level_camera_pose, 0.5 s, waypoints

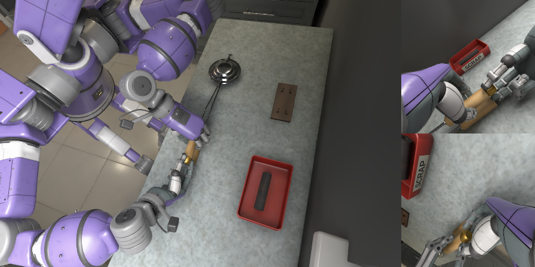R -130 568 202, 32 0 95, 8 100 -3, 29, tips 15 25 124, 23 69 126, 6 68 126, -10 40 64. L -111 562 253, -1 100 -1, -91 0 41, 18, tips 15 -28 124, 21 -62 125, 4 -61 125, -13 -60 121. Base. Camera 633, -14 89 44, 99 16 0
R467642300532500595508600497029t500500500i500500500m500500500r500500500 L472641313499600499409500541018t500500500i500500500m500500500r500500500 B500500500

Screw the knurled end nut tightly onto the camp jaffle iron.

R468642300532500595582551473029r500500502 L472641313499600499409500541004t500486496i500508497m500504499r500502499
